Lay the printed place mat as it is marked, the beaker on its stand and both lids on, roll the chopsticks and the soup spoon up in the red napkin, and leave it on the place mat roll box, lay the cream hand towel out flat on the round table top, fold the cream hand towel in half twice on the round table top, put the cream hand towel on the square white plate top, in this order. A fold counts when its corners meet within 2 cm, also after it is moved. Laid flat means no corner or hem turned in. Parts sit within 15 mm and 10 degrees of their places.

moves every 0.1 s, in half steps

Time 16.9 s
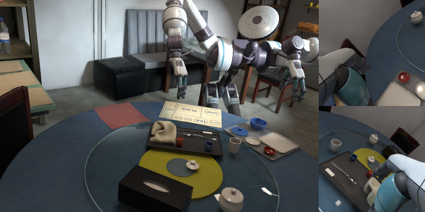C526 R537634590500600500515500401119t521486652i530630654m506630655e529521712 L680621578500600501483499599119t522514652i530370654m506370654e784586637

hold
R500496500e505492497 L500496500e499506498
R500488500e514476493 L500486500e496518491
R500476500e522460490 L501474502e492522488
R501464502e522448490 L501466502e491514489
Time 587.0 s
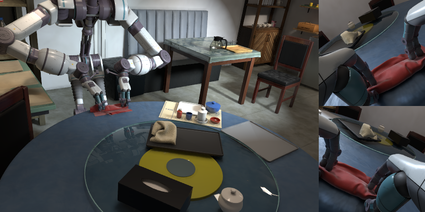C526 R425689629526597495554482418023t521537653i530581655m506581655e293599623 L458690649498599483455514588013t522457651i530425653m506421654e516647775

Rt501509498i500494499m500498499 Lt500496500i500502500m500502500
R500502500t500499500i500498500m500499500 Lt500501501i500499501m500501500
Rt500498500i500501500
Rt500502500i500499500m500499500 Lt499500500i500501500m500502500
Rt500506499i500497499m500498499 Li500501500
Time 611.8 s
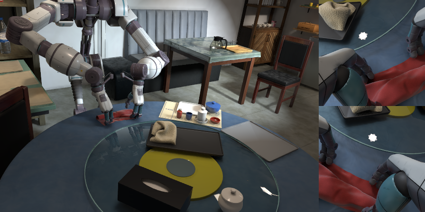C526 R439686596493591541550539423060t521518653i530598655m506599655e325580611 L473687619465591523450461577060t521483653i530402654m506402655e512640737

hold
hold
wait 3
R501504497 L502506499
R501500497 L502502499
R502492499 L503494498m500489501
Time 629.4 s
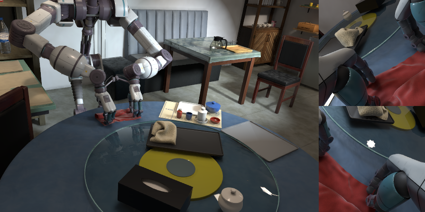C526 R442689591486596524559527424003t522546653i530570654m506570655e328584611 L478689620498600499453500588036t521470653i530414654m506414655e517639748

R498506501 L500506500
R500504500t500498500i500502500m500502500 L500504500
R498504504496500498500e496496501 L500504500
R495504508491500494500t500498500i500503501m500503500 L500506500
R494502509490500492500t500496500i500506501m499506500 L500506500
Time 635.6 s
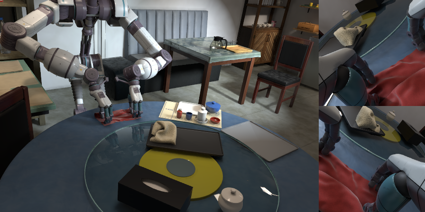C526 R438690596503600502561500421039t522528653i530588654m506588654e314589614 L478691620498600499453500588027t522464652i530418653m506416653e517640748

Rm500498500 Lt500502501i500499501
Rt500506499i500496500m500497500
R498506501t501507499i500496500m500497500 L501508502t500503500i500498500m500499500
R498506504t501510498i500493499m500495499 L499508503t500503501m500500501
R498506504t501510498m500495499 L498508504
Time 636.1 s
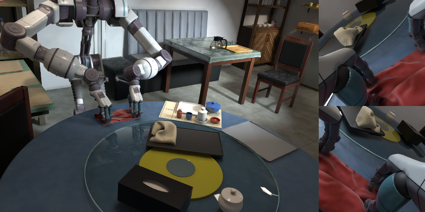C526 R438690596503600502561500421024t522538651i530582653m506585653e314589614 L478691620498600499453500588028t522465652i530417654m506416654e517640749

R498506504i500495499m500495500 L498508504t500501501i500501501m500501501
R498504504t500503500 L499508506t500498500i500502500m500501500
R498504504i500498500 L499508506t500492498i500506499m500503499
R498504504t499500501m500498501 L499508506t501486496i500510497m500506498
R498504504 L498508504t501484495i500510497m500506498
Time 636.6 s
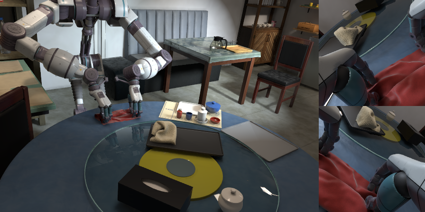C526 R438690596503600502561500421013t523544651i530577653m506580653e313590614 L478691621498600499453500588021t522461652i530421654m506418654e517640749

R498504504t499499501 L498506504i500507498m500505499
R498506504i500499500m500498500 L498504504t501493498i500505499m500504500
R498506504i500499501
R496506505t500503499i500498500m500497500 L498504504t500495499i500504499m500502500
Ri500497500 Lt500496499m500502500
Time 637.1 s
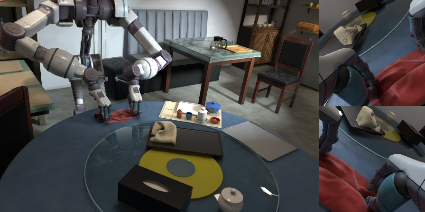C526 R437690597503600502561500421011t522545651i530575653m506578653e313590614 L477691622498600499453500588000t523447648i530429652m506425652e517640750

R498506504t501506499i500495499m500497500 L498504504t500495499i500505499m500503500
R498504504t501506499m500497500
R496504505t501509497i500494498m500496499 L498504504t501494498i500507498m500502500
Rt500506498m500496500 L498504504t501494498m500502500
R498504504t500505498i500495499m500497500 L498504504t501493498i499508498
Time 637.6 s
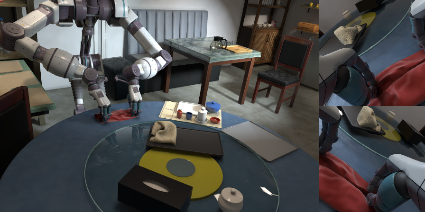C526 R436691598503600502561500421000t523551650i530570652m506572652e312590615 L477691623498600498452500588000t523447649i530429652m506429652e517641750

R498502504 L498504504m500502500
Rt501508497i499493498m500498499 Lt501492498i499509498
R498504504m500498500 L499506506t501491497i500510497m500502500
R498504504t501510497i500492498m500497500 Lt501490497e504494502
R497504502m500498500 L499506506i500511497m500502500
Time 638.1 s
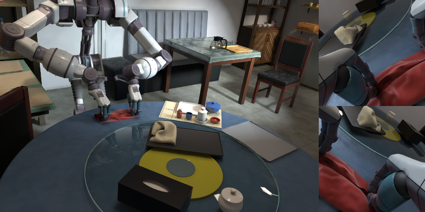C526 R436691599503600502561500421000t522552650i529570653m506569652e312590615 L477691623498600498452500588000t522446650i530429653m506431652e517640751

R497504502t501510497i500491497m500498499 L498506504i500511496
R498504504t501511496i499490496m500498499 Lt501490496i499512496m500502500
R498504504 L498506504t501489496
R497504502 Li499512496
R497504502m500499500 Lm501502499
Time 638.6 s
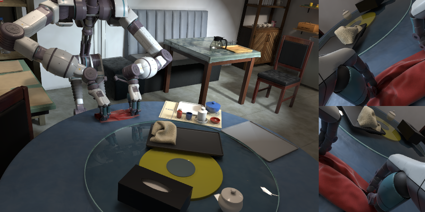C526 R435690600503600502561500421000t522553650i529570653m506567651e311590615 L476691624498600498452500588000t522446650i529429654m506433652e518640751

Li500513496
Rt502511496
Lm500502499
Lt502488495
L498508501
Li499513495
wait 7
L498506501
R499502498
R499500498 L500502500
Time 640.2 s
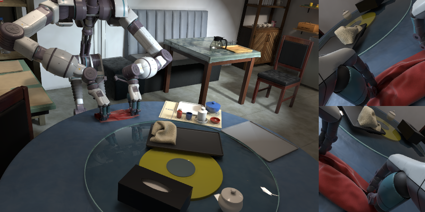C526 R435690600503600502561500421000t522553650i529570653m506567652e311590615 L476691624498600498452500588000t522446650i529429654m506433652e518640751

R501496497 L500498500
R501492497 L502494499
R502490496 L502492499
R503490498 L503490498
R508492497500498500500 L506492501500498500500
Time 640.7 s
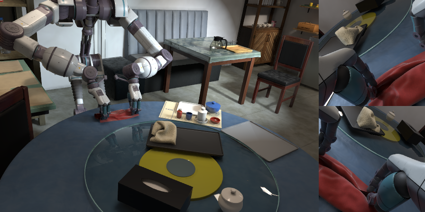C526 R435689599503600502561500421000t522553650i529570653m506567652e311589615 L477689624498600499452500588000t522447650i529429654m506433652e518639751

R515494497498496501500e513490494 L509494503500496500500
R519498497498494501500e519490492 L513498506500494500500
R524498496500492500500 L518498505500492500500
R528498496500492500500 L520498509500490500500
R529500498500490500500 L520500509500490500500
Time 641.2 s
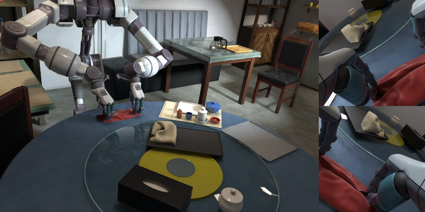C526 R441687598502600502566500425000t522553650i529570653m506567652e315587613 L481688625498600498447500585000t522447650i529429654m506433652e519639752

R529502498500490500500 L520502509500492500500
R528500496500490500500 L520502509500492500500
R529500498502490499500 L519500511500490500500
R528500499500490500500 L517500515500488500500
R527500501500490500500 L517500515500488500500e507496510
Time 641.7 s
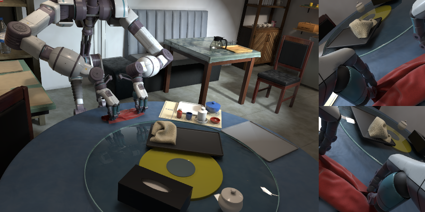C526 R449688598502600503573500431000t522553650i529570653m506567652e321587612 L485688628497600498439500580000t522446650i529429654m506433652e519640755

R528500503500490500500 L515502516502490499500
R528500503500488500500e526490495 L515500516502490499500
R529500505500488500500e526490495 L515502519500488500500
R528500503499488498500e524492496 L515500519500488500500
R527502504500488500500 L515502519500488500500
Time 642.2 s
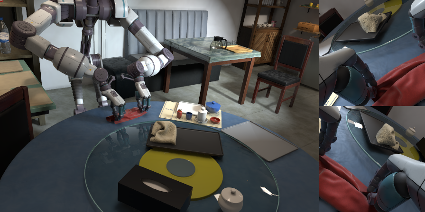C526 R455688599502600502579500438000t522553650i529570653m506567652e328585611 L489688632498600498433500574000t522446650i529429654m506433652e520639758

R529500505500488500500 L514500517500488500500
R529500505500488500500i500489497 L514502517500488500500
R528500506500488500500 L514500517500488500500
R529500507502488499500i500489496 L515500519502488499500
R526500507502490499500t502512496i500489496m500498500 L514500517502488499500
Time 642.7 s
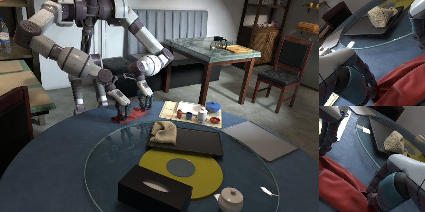C526 R463687600502600503585500448000t522552650i530570654m506567652e335584611 L493688637498600498425500566000t522446650i529429654m506433652e520640761

R517500503500494500500 L509502513
hold
Rt502513495m500498499
Ri499488495
hold
hold
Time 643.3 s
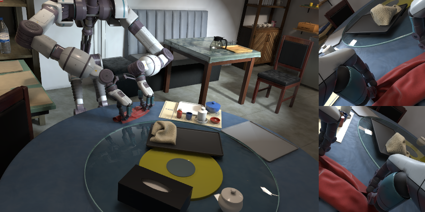C526 R464687600501600503586500449000t522553650i530570654m506566652e337584610 L494688638499600498423500564000t522446650i529429654m506433652e520640762

R512502504500494500500 L505500508498494501500
R524502508500490500500e525490498 L511500517498490501500
R531500511500488500500e532488498 L514500522500488500500
R531500511500488500500e531490499 L516500521500488500500
R531500511500488500500e532492501 L513498520500488500500
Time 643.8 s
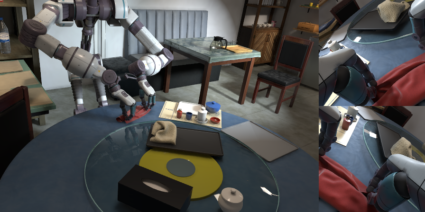C526 R470687602501600503590500456000t522553650i530570654m506566652e343582610 L496688642498600497419500558000t522446650i529429654m506433652e521641765

R527500509500488500500e532492501 L513500520501488502500
R528500510500488500500e532490501 L513500520502488499500
R529502512500488500500e532492501 L514502522502488499500
R533500514502488499500e534492501 L513502523500488500500
R533498514502488499500e533492503 L514500522500488500500
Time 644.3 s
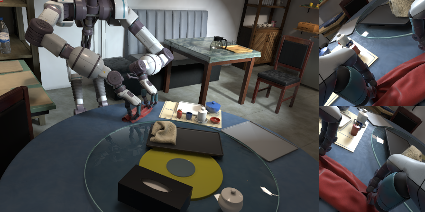C526 R478688605501600503594500466000t521553650i530570654m506566652e351580610 L499688647498600497413500549000t522446650i529429654m506433652e521641769

R531500515500488500500e534492504 L515500523500488500500
R531502518500488500500e537492505 L514500525500488500500
R533500517500490500500e537492505 L515500526500488500500
R534498519500488500500 L514500525502488499500
R533500517500488500500 L515500523502490499500
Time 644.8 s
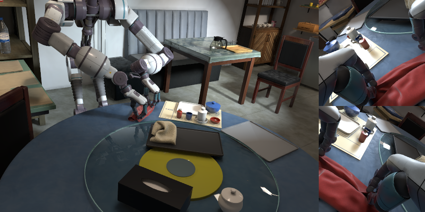C526 R486688610501600504597500476000t521553650i530570654m506566652e360578612 L503688654499600497408500540000t522446650i529429654m506433652e521641773

R531500515500490500500 L515500523500490500500
R530500516500492500500 L516502525500490500500e509492518
R529498519499492498500 L515500523501492502500
R528498517499492498500 L516500521501492502500
R528500520500492500500e529498507 L517500522500494500500
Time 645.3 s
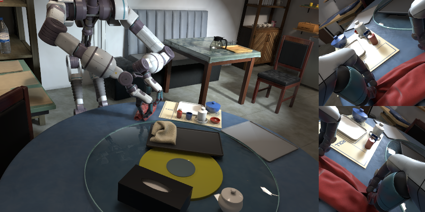C526 R493687613501600503599500483000t521553650i530570654m506566652e367578613 L507688659499600497406500533000t522446650i529429654m506433652e523639777

R528502520500494500500e532496508 L517502522502494499500
R526500519500494500500 L519500521500494500500
R524500518500494500500 L515500519500494500500
R520500513500496500500 L514500517500494500500
R515500509500496500500 L509500511
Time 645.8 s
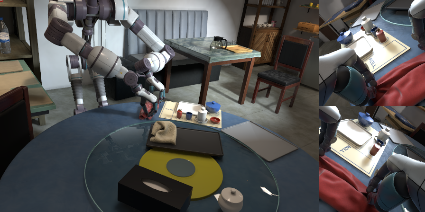C526 R500687618500600503599500489000t521553650i530570654m506566652e374578615 L511688665499600497404500527000t522446650i529429654m506433652e524638782

R510500505 L507500507
L502500503
R501500502
hold
hold
hold
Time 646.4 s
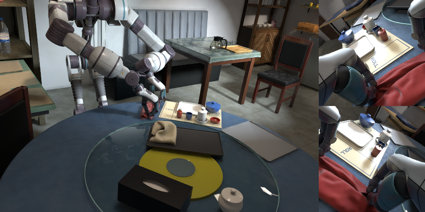C526 R501687619500600503599500490000t521553650i530570654m506566652e375578616 L512688666499600497404500527000t522446650i529429654m506433652e524638783

R501500502 L501498502
R503498505 L503496505
R505494508 L507494510
R508492512 L509494513
R510492515 L510492515
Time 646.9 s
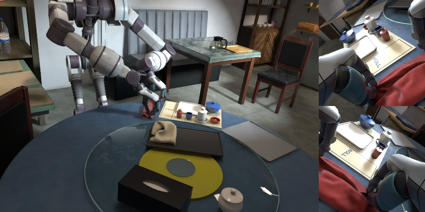C526 R502686621500600503599500490000t521553650i530570654m506566652e376578616 L513687668499600497404500527000t522446650i529429654m506433652e525637785

R509492518 L510492515
R511492517 L511492517
R511494517 L513494516
R515498519e515496505 L515496519
R516498521e518496505 L516498518
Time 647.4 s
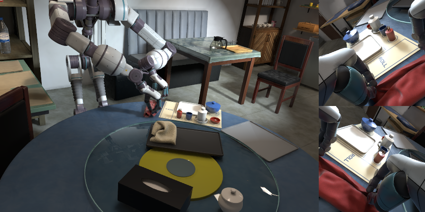C526 R505685625500600503599500490000t521553650i530570654m506566652e378577616 L516686672499600497404500527000t522446650i529429654m506433652e527634789

R518498520e519498507 L518500520
R518500520e516502506 L519500518
R519500518e517504508 L520500520e511480521
R518502520e517504508 L518502520e511480521
R518498517 L519498518
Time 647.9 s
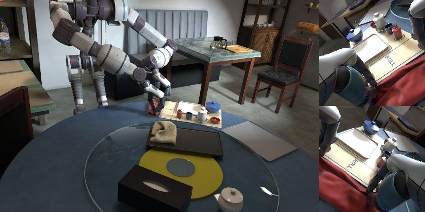C526 R510685630500600503599500490000t521553650i530570654m506566652e383577618 L520686676499600497404500527000t522446650i529429654m506433652e529630795

R517502515501500502500 L518500517501500502500
R519502511502500506500 L519502511502500506500
R519500504501500509500 L519502504501498509500
R520502501500500512500 L519502500503498512500
R519504500500500512500 L519502500503500512500
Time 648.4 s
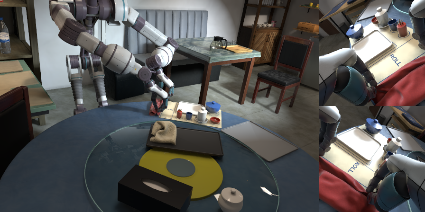C526 R514685632493600504599507490000t521553650i530570654m506566652e390578621 L525686679492600499404493526000t522446650i529429654m506433652e531627798

R519502500500500512500 L518502498503502512500
R518502498500500512500e536498519 L516504499503500512500
R515506497501500509500 L515506497503500508500
R513508498500500507500 L513508498501500504500
R511512498 L510514501
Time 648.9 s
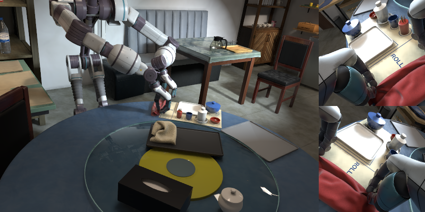C526 R518687632485599505598515490000t521553650i530570654m506566652e397579626 L528688678485599501405485526000t522446650i529429654m506433652e532625798

R512508500 L507510500
R506508498 L504508499500500500500
R503508501 L502506499
R502504499
hold
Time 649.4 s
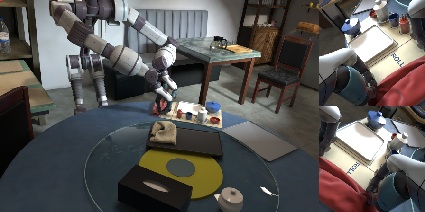C526 R519688632485599505598515490000t521553650i530570654m506566652e399581627 L529689678485599501405485526000t522446650i529429654m506433652e531625799

hold
R499498498501500497500 L500500500
R499496498499500496500 L500498500501500497500
R499494498498500494500 L499494498498500494500
R500490500500500493500 L497490499497500492500
R499490498499500491500 L497488499497500492500
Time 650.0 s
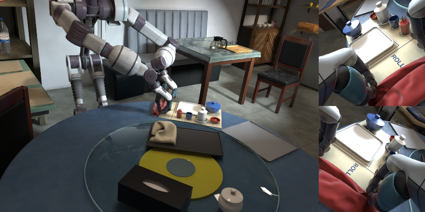C526 R519687632489599505599511490000t521553650i530570654m506566652e397580626 L529688678488599500404488526000t522446650i529429654m506433652e531625799

R498488497499500491500 L497488499498500489500
R496488498499500491500 L497488499498500489500
R498488497500500488500 L497488499498500489500
R499488498500500488500e483490489 L499488498496500491500
R499490498500500488500e485490491 L499490498496500491500
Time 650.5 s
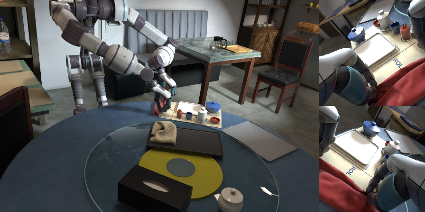C526 R519684631498600504599502490000t521553650i530570654m506566652e393578623 L529685678497600498404497526000t522446650i529429654m506433652e531626799

R499490496500500488500 L500490500498500489500
R499494498498500487500 L500490500497500488500
R502496499498500487500 L500492500496500486500
R502494499498500487500 L502494499497500485500
R503492498497500485500 L502494499497500485500
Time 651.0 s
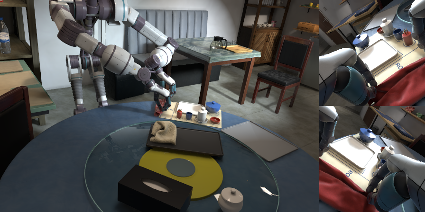C526 R520682630509600502599491490000t521553650i530570654m506566652e388579621 L530683678508600495404509526000t522446650i529429654m506433652e531626799

R503494498499500484500 L502494499496500486500e502500496
R503496501500500486500 L503494501496500486500
R502496496498500487500e475528495 L503494501497500488500
R502494499498500489500i499488496 L502494499498500489500
R502498499500500493500
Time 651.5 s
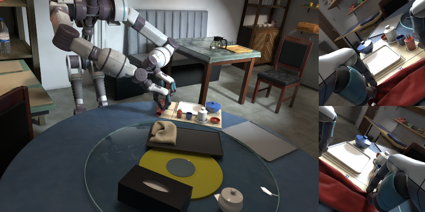C526 R521681630521598501597480490000t521553650i530570654m506566652e381586619 L531681677519598492406520526000t522446650i529429654m506433652e531626798

R500500500
Rm501497499
hold
hold
hold
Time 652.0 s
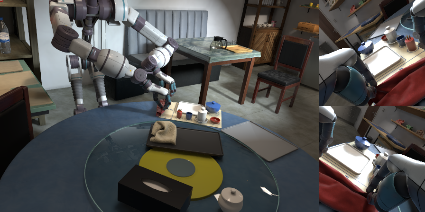C526 R521681630522598501597478490000t521553651i530569654m506566652e380587619 L531681677520598492406521526000t522446650i529429654m506433652e531627798

R500498500 L500498500
R500496500 L500496500
R498492501 L498492501
R498490501 L498490501
R498488501 L498488501
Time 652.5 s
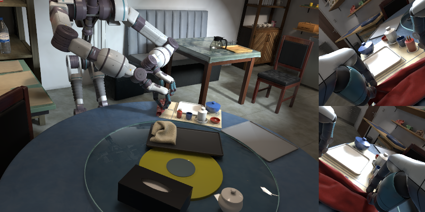C526 R521679630522598501597478490000t521553651i530569654m506566652e380586618 L531680677520598492406521526000t522446650i529429654m506433652e531626798

R497488499 L498488501
R497488499 L497486499
R497486499 L497486499
R498486501 L498488501
R500490500 L501490502
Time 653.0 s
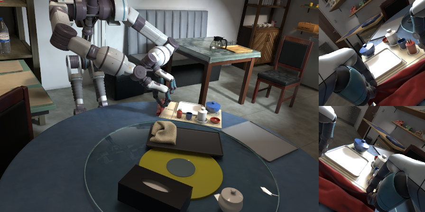C526 R520676630522598501597478490000t521553651i530569654m506566652e379584618 L530676677520598492406521526000t522446650i529429654m506433652e531626798

R506494498 L506494498
R511498498 L511496498
R515500497 L515500497
R516500499 L515500497
R518500498 L515502497
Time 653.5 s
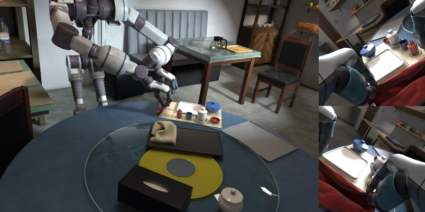C526 R523675630522598501597478490000t521553651i530569654m506566652e382583619 L533676677520598492406521526000t522446650i529429654m506433652e532625798

R517502496 L515502497499500498500
R517504496 L518504498
R518506495 L519506497
R519508497 L519508497
R521510499 L517508496
